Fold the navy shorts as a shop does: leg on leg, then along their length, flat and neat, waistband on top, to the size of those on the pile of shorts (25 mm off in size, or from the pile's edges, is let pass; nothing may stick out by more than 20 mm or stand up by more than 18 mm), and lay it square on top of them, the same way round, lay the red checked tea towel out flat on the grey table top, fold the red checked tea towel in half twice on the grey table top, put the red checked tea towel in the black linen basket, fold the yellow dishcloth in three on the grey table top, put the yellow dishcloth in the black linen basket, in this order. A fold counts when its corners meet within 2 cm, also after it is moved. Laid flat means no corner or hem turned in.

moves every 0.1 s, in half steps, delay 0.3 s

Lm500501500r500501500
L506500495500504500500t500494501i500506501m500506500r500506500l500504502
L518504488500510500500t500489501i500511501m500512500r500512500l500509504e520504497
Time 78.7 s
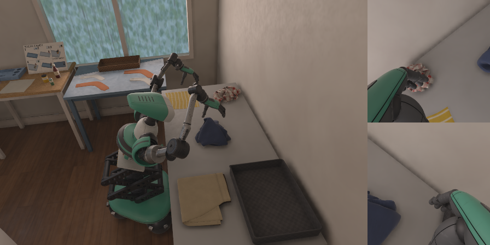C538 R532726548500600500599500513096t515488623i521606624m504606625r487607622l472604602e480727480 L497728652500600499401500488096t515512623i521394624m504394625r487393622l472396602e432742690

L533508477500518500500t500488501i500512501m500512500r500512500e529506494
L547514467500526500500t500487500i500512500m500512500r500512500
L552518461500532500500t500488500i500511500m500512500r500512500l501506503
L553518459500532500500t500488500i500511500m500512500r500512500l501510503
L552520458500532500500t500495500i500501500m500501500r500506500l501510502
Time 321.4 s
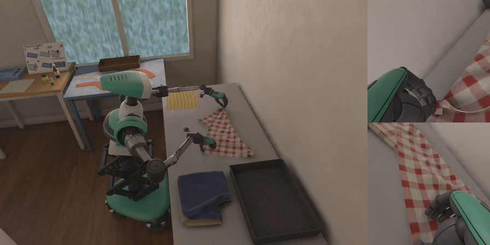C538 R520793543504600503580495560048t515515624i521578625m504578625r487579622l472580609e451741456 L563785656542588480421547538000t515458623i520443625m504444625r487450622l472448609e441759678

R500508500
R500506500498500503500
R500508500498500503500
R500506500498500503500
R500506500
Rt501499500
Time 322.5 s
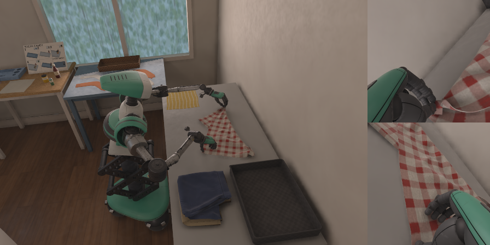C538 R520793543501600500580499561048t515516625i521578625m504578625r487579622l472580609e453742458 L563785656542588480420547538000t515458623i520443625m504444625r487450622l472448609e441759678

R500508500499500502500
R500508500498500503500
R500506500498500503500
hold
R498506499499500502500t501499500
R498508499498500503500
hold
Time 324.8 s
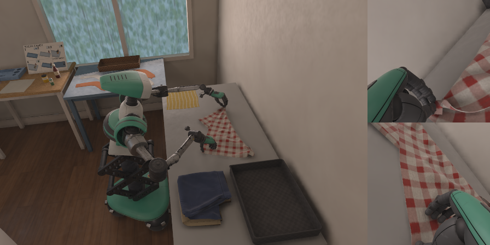C538 R520793543500600499580501561045t515517624i521576625m504577625r487575622l472577609e454742458 L563785656542588480421547538000t515458623i520443625m504444625r487450622l472448609e441759678

R498506499t501511497m500493500r500494500l500494500
Rt500504500i500493499m500494500r500493500l500493500
R498506499503500500500t499499502i500496500r500494500l500493500
R498508499m500497501r500494500l500494500
Rt499497502i500498500
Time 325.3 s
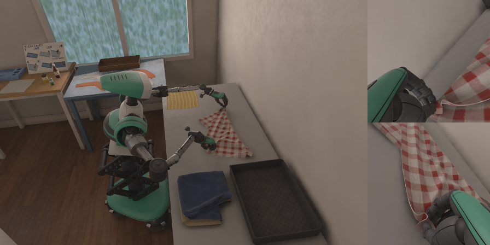C538 R520794543500600499579501561002t517547617i521561623m504565623r487568622l472570609e454742458 L563785656542588479421547538000t515458623i520443625m504444625r487450622l472448609e441759678

Rt500502500i500496499m500497500r500496500l500497500
R497508498500500500500t500502500i500496500l500497500
Rt501510496i500492498m500495499r500498500
Rt502512494i499491497m500495499r500498500l500498500
Rt502514493i499489496m500495499r500498500l500498500
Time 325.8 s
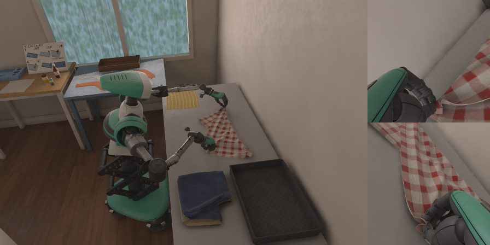C538 R521794543501600501579499561001t516544620i521559623m504561623r487560622l472562609e453742458 L563785656542588480420547538000t515458623i520443625m504444625r487450622l472448609e441759678

R498510499500500500500r500498500
Rt502514493i500488496m500496499r500498500l500498500
R498508496t502515493
hold
Rt502515493i499487496m500496499r500499500l500499500
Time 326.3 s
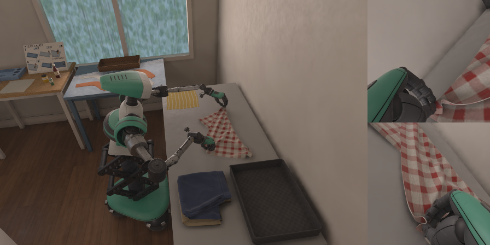C538 R520794543502600502579497561000t516546620i520558624m504557623r487557622l472559609e452742457 L563785656542588479421547538000t515458623i520443625m504444625r487450622l472448609e441759678

Rt502515493
Rt502516493i499486496r500498500l500499500
Ri499486495m500496498l500498500
Rt502517492m501495499r500498500
Rt503518492i499485495
hold
Rt503518491m500494498r500499500l501499500
Rt503519491i499484494r500498500l501498500
Rt503520490
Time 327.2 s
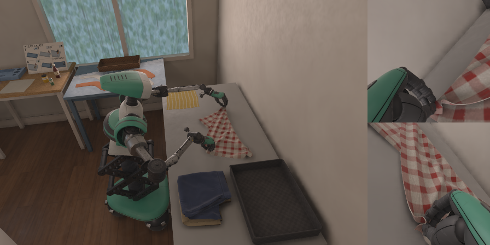C538 R520793543503600502579497561000t516545621i521558625m505555624r487553622l472555609e452742457 L563785656542588479421547538000t515458623i520443625m504444625r487450622l472448609e441759678

R500502497m500494497 L501494498
R501488498500502500500 L500482497500500503500
R504464501501502498500i500483493 L500466497502500504500
R506438502502500497500 L498452496504500505500
R509424501503498495500 L495442494503500507500
R514424498505498493500 L492440494503500507500
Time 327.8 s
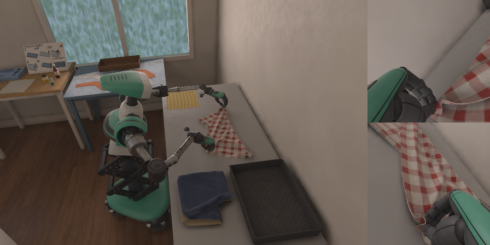C538 R520793543502600502580497560000t515545621i520558625m504555624r487552622l473554609e452742457 L563784655542589480420546539000t515458623i520444625m504444625r487450622l472448609e441759679

R519426494505498493500 L492440494502502504500
R524430490505498493500 L492442494
R528432485505496493500 L492442494502502501500
R533432481505496493500 L491442496502502504500
R534434480505496493500e507482505 L489442495
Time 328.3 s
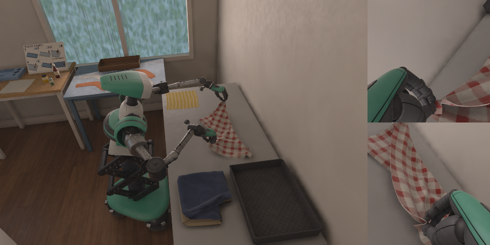C538 R525773542507600506579491561000t515545621i520558625m504555624r487552622l473554609e453737457 L561768654537591481418542540000t515458623i520444625m504444625r487450622l472448609e443751680

R537436479506498492500e507482505 L490444493500502503500
R538438478506498492500 L491444496502504501500
R538440478506498495500 L493446495500504503500
R538438480505496493500 L495442497500502503500
R538438485505496493500 L498442496e512466496
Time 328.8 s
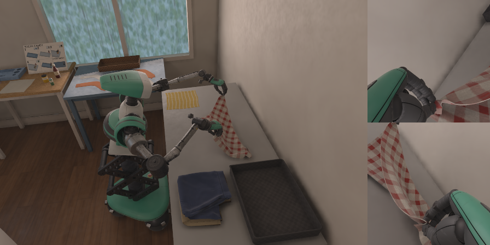C538 R533757538513599510576484563000t515545621i520558625m504555624r487552622l473554609e454734458 L559754653535592482418539542000t515458623i520444625m504444625r487450622l472448609e444746681

R538434488505498493500 L498440496502502501500
R538434488505498493500 L498438499500502500500
R537434489506498492500e522480521 L500438497500502497500
R539438490506498492500e522478521 L500438497
R539436490505498493500 L500436497500502497500
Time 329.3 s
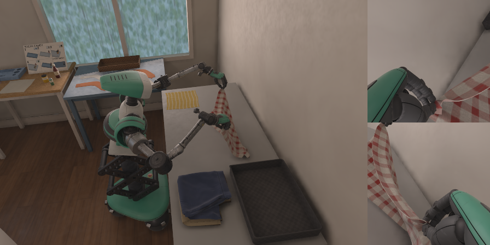C538 R544740534517597515573477564000t515545621i520558625m504555624r487552622l473554609e459732461 L558739651533593482419537544000t515458623i520444625m504444625r487450622l472448609e447738680

R541438490505498493500 L501440498
R542434493506498492500 L501436498
R540438492505498493500 L500438497498500499500
R542436493505498493500 L501436498498500496500
R543438494505498493500 L503436500
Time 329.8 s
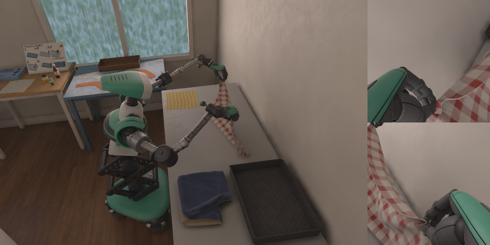C538 R555723532522595521570469564000t515545621i520558625m504555624r487552622l473554609e466726468 L558723651534592481420539546000t515458623i520444625m504444625r487450622l472448609e451730676

R544438497505498493500 L503436500500502497500
R545438495506498492500 L503436500
R540444496505498493500 L501442498
R530458496503498495500 L501454498498500499500
R518474498 L500470500
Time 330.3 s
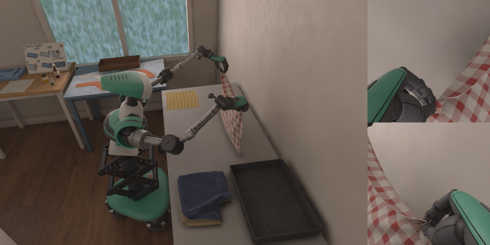C538 R567707531526593526567463565000t515545621i520558625m504555624r487552622l473554609e474718481 L559706650536591479421541546000t515458623i520444625m504444625r487450622l472448609e455720669

R508488499 L500488500501500498500
hold
L500500500
hold
hold
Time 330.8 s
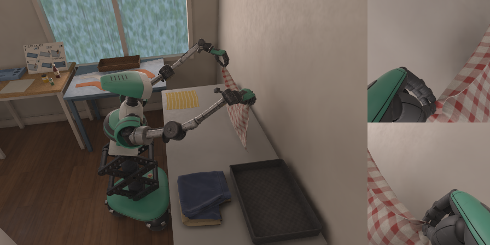C538 R574698531529591529564459565000t515545621i520558625m504555624r487552622l473554609e477708494 L559696650536591479422542546000t515458623i520444625m504444625r487450622l472448609e457711663

hold
hold
hold
hold
hold
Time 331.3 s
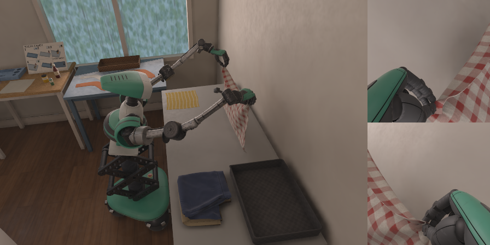C538 R574698531529591529564459565000t515545621i520558625m504555624r487552622l473554609e477708494 L559696650537591479422542546000t515458623i520444625m504444625r487450622l472448609e457711663

hold
hold
hold
hold
hold
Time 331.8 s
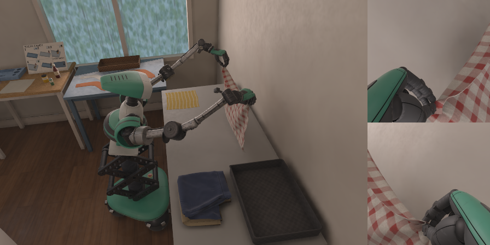C538 R574698530529591529564459565000t515545621i520558625m504555624r487552622l473554609e477708494 L559696650537591479422542546000t515458623i520444625m504444625r487450622l472448609e457711663

hold
hold
hold
hold
hold
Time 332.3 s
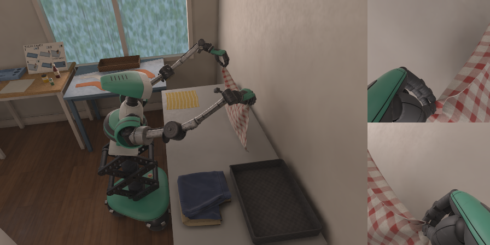C538 R574698530529591529564459565000t515545621i520558625m504555624r487552622l473554609e477708494 L559696650537591479422542546000t515458623i520444625m504444625r487450622l472448609e457711663

hold
hold
hold
hold
hold
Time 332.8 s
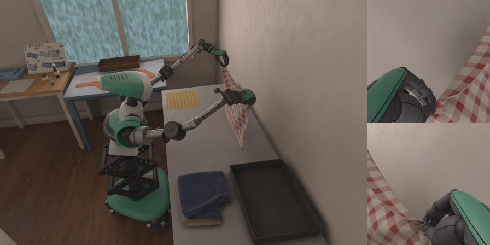C538 R574698530529591529564459565000t515545621i520558625m504555624r487552622l473554609e477708494 L559696650537591479422542546000t515458623i520444625m504444625r487450622l472448609e457711663

hold
hold
hold
hold
hold
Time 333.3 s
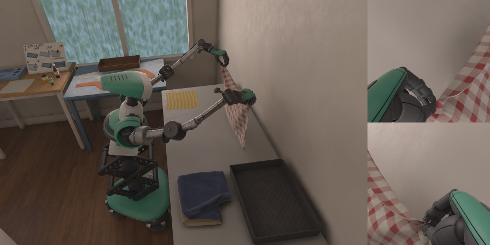C538 R574698530529591529564459565000t515545621i520558625m504555624r487552622l473554609e477708494 L559696650537591479422542546000t515458623i520444625m504444625r487450622l472448609e457711663

hold
hold
hold
hold
hold
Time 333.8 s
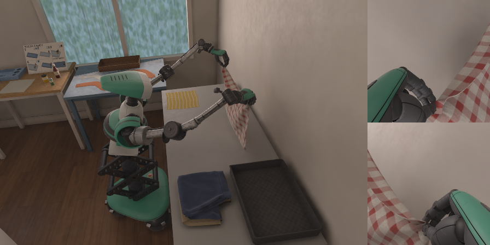C538 R574698530529591529564459565000t515545621i520558625m504555624r487552622l473554609e477708494 L559696650537591479422542546000t515458623i520444625m504444625r487450622l472448609e457711663

hold
hold
hold
hold
R512504501503500495500 L509504504497500498500
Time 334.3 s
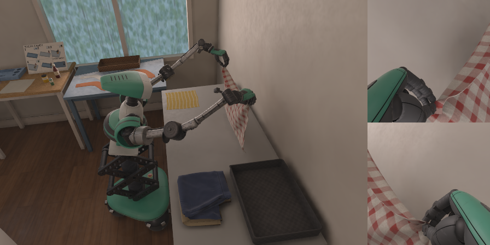C538 R574698530529591529564459565000t515545621i520558625m504555624r487552622l473554609e477708494 L559696650537591479422542546000t515458623i520444625m504444625r487450622l472448609e457711663

R524510500509500491500 L520508507493500493500
R539518500514500488500 L533518509490500486500
R547526499517500483500 L540526509488502479500
R544536500519500479500 L536536508486502475500e500550524
R533542499519500479500 L527542507485500477500e496564534
R514548498512500486500 L509548504
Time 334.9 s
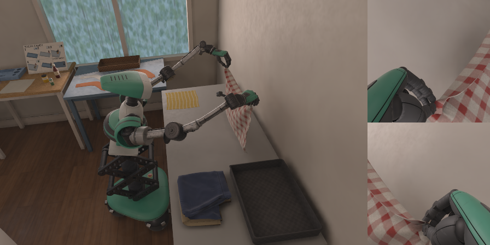C538 R580700531535587536561450561000t515546621i520558625m504555624r487552622l473554609e478711495 L564699651543587474426550544000t515458623i520443626m504444625r487450622l472448609e458713663

R501560498502500497500e492550463 L497558500
R490556500499500502500e489536460 L491554499502500501500
R483558500497500505500e488536465 L485560497504500505500
R480556498493500507500 L481558496506500509500
R477556498491500509500 L476556495506502512500
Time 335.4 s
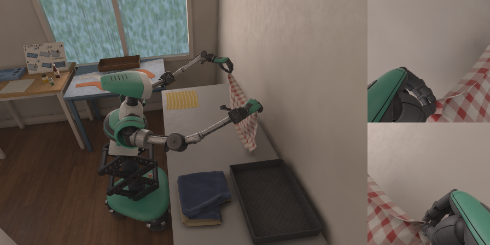C538 R586713531544578544555438556000t515546621i520558625m504555624r487552622l473554609e478724489 L569712652553578468432562540000t515458623i520443626m504444625r487450622l472448609e456727669

R471552499491500509500 L469552495506502512500
R465548497490500510500 L462550495506500512500
R456542496490500510500 L457542494506500512500
R452538495490500510500 L455538495506500512500
R452536495493498510500 L450536494506500512500
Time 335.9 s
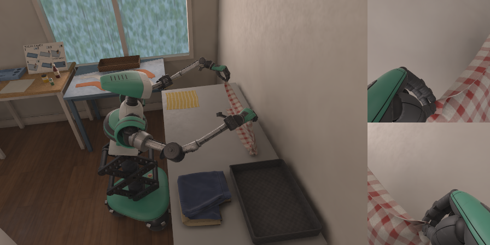C538 R579728531539584538559445559000t515546621i520558625m504555624r487552622l473554609e474733480 L563727651546584472428554543000t515458623i520443626m504444625r487450622l472448609e451737676

R452534495493498510500 L449534493506500512500
R449534496491500509500 L449534493505502511500e461506531
R446532496491500509500 L449532493506502509500
R446532496491500509500 L447530495507500510500
R447530495493498510500e468494470 L449530493506500512500
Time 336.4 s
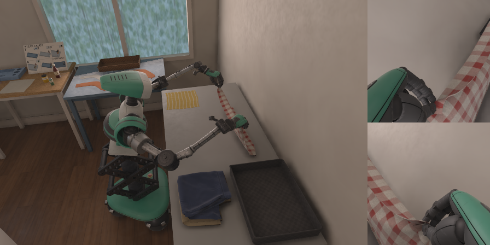C538 R565740529531590530564457564000t515546621i520558625m504555624r487552622l473554609e465737467 L548738649536590478422543546000t515458623i520444626m504444625r487450622l472448609e439742686

R447532495492498511500 L449532493505500511500
R449530496490500510500 L449532493505500511500
R449534496490500510500 L447530495506500512500
R449532496490500510500 L449532493508502513500
R449532496489500512500 L449530493508502513500
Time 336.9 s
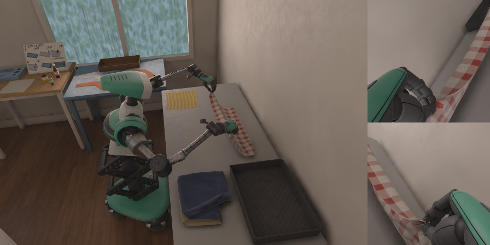C538 R551748527523595523567467567000t515546621i520558625m504555624r487552622l473554609e456737459 L534747648528594483419533548000t515458623i520444625m504444625r487450622l472448609e429743692

R449532496489500512500 L449530493507500515500
R447530495490498510500 L447528495507500515500
R447528495490498510500 L446530494508500513500
R447528495489500512500 L447530492508500513500
R446530496489500512500 L447528492508500513500
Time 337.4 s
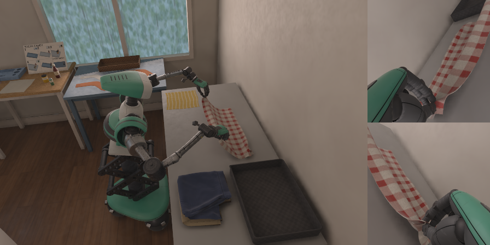C538 R537757525514598514569480569000t515546621i520558625m504555624r487552622l473554609e448737454 L520755646516598490416520550000t515458623i520444625m504444625r487450622l472448609e421742696

R448532498489500512500 L449530493507500515500
R449532496489500512500 L449532493507500515500
R450534494489500512500 L449532493508500516500
R451536497488500514500r500499500 L451532493508500516500
R452536498487500515500 L453536494510500517500
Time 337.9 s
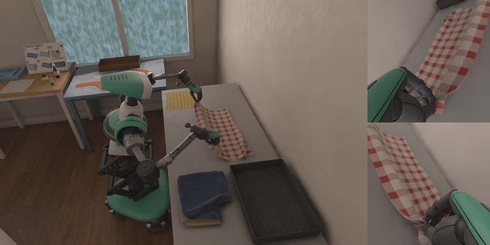C538 R524765524506600505570493571000t515546621i520558625m504555624r487552622l473554609e443736451 L507763644506600496414507551000t515458623i520444625m504444625r487450622l472448609e414741698

R455538498486500517500 L455538495512502518500
R459544496484500516500 L459542493512502518500
R462548498485500514500 L463546493510500517500
R470552498488500514500 L469552495510500517500e503502500
R476552500489500512500 L475552497510500514500
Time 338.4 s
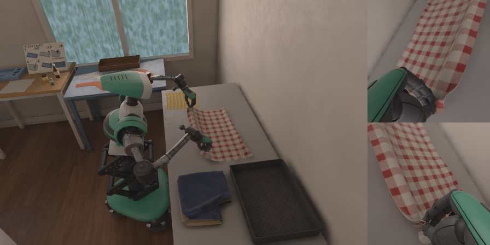C538 R511774522493599493570510570000t515546621i520558625m504555624r487551622l473554609e439735449 L494773643491599505415490551000t515458623i520444625m504444625r487450622l472448609e410740699

R484546498493498507500 L483544496506500509500
R490534500 L490534498
R496518499499500502500 L494518498
L497504500
hold
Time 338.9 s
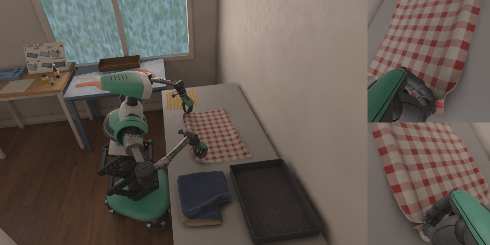C538 R504788521484597483568523569000t515546621i520558625m504555624r487551622l473554609e439738449 L487787641479597512417476550000t515458623i520444625m504444625r487450622l472448609e410741698

hold
R500490500 L502492501
R503480500 L504482501
R504470501 L506472502
R503464502 L504464501502500501500
R497460500e505488503 L498462499502500501500
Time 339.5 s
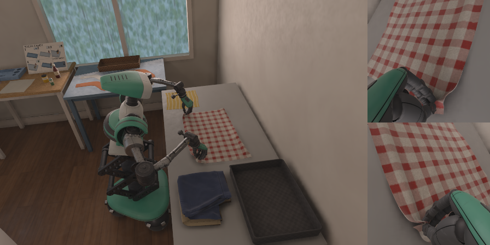C538 R503788521483597483568524569000t515546621i520558625m504555624r487551622l473554609e439738450 L487787641479597512417476550000t515458623i520444625m504444625r487450622l472448609e410741698

R494462498499500502500e502486501 L494462498
R491468499 L493468500
R491478499 L492478501
R494488498 L494488501
hold
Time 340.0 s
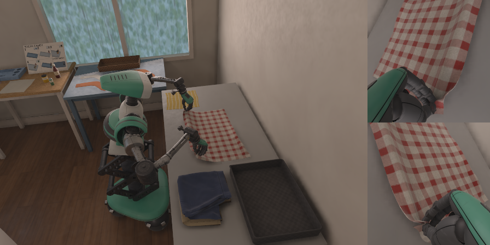C538 R504779521483597483568524569000t515546621i520558625m504555624r487551622l473554609e440736450 L487778641479597512417476550000t515458623i520444625m504444625r487450622l472448609e411740698

hold
L500500500
hold
B492500500
R500500500 B478500500
B464500500
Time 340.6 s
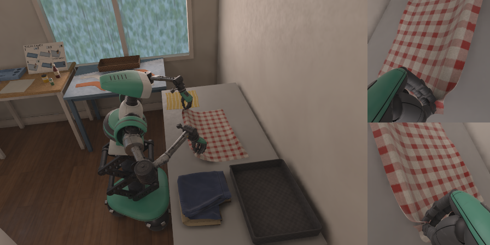C538 R502776521483597483568524569000t515546621i520558625m504555624r487551622l473554609e440735450 L486775641479597512417475550000t515458623i520444625m504444625r487450622l472448609e411739698

B459500500
B465500500
B480500500
hold
hold
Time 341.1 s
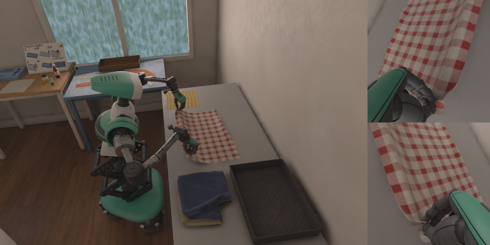C538 R485775519483597483568524569000t515546621i520558625m504555624r487551622l473554609e424735448 L468774639479597512417476550000t515458623i520444625m504444625r487450622l472448609e395739696

hold
hold
hold
hold
hold
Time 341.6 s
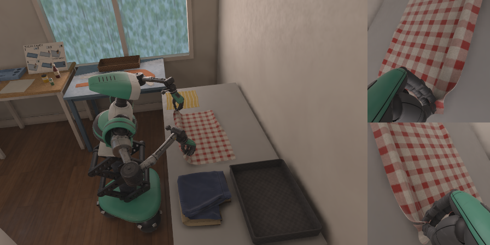C538 R486777519482597483568525569000t515546621i520558625m504555624r487551622l473554609e423735447 L469775639478597512417475550000t515458623i520444625m504444625r487450622l472448609e394739696

hold
hold
hold
R504484501501500498500 L506484502500500497500
R513466502502500497500 L515466503498500496500
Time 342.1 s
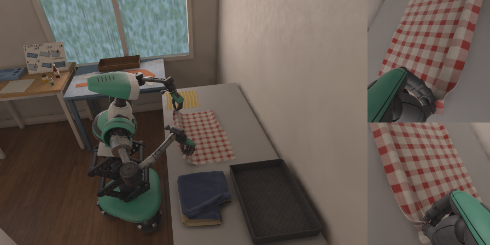C538 R485776519483597483568524569000t515546621i520558625m504555624r487551622l473554609e422735447 L469775639479597512417475550000t515458623i520444625m504444625r487450622l472448609e394739696

R525444503506500495500 L525446503496500495500
R532432503507500493500 L532434503496500492500
R537426504506500492500 L538426505495500489500
R538426505506500492500 L540428506494500491500
R541428504509500491500 L541430507494500488500
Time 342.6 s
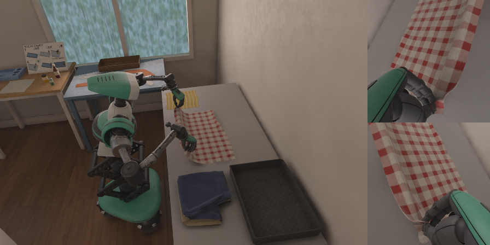C538 R489768519486598486569520569000t515546621i520558625m504555624r487551622l473554609e424734448 L472767640482598510416479550000t515458623i520444625m504444625r487450622l472448609e396739696

R542430503511500488500 L543432506492500487500
R545430502511500488500 L545432505492500487500
R547432503511500488500 L547432506492500487500
R548434505511500488500e528486520 L550434509493500485500e531484488
R551436504511500488500 L551436507492500484500
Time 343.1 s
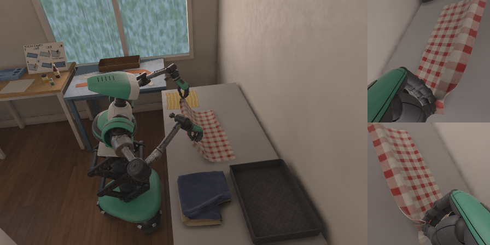C538 R501747521495600495570507571000t515546621i520558625m504555624r487551622l473554609e433733453 L485746641493600504414493551000t515457623i520444625m504444625r487450622l472448609e407737692

R551436504511500488500 L551438507492500484500
R554438504512500486500 L551440507493500485500
R554440504512500486500 L553440508493500485500
R554440504512500486500 L556440508490500486500
R554440504512500486500 L556440508492498484500
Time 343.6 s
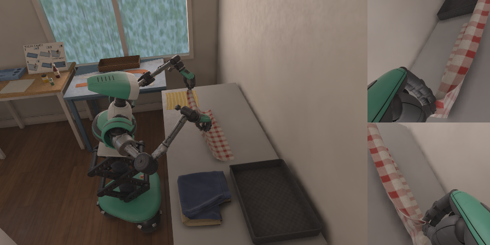C538 R514732523504600504570494571000t515546621i520558625m504555624r487551622l473554609e440730458 L498731643505600497414506551000t515457623i520444625m504444625r487450622l472448609e414734689

R555440505512500486500 L556442508490498483500
R557442506513500485500 L556442508491500481500
R558444504514502483500 L557444509491500481500
R558444504514502483500e521478532 L559446510489500480500
R558446504513500485500e521474537 L559446510488500482500
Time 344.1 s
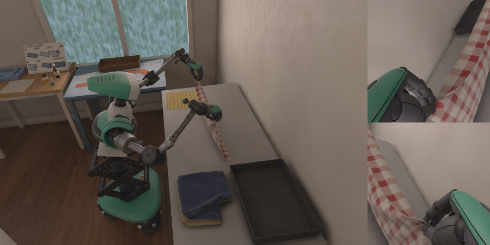C538 R531715525516597517568476569000t515546621i520558625m504555624r487551622l473554609e450725469 L515714645520597488417524550000t515457623i520444625m504444625r487450622l472448609e426728681

R558446504513500485500e523468541 L560446508488500482500
R561448504516500484500 L560448508491498481500
R564448503516502484500 L562450509491498481500
R561450504513502485500 L560448508491500481500
R549458503509502487500 L549460507492500484500
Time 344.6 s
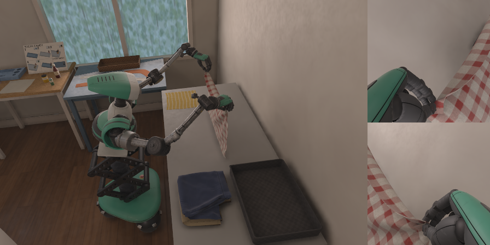C538 R546702527528592528564460566000t515546621i520558625m504555624r487551622l473554609e455719478 L530701647534592479421540547000t515457623i520444625m504444625r487450622l472448609e433722673

R535470503507502490500 L534470507494498488500
R519484501505500493500 L519484504497498493500
hold
hold
hold
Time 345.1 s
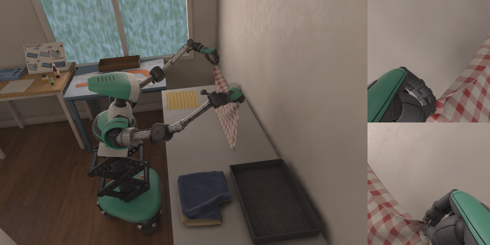C538 R560691529537585538560447560000t515546621i520558625m504555624r487551622l473554609e460708494 L544691649545585473427553543000t515457623i520444625m504444625r487450622l472448609e440711660

R500498500500502500500
hold
L499498502
R498500499
L497498500
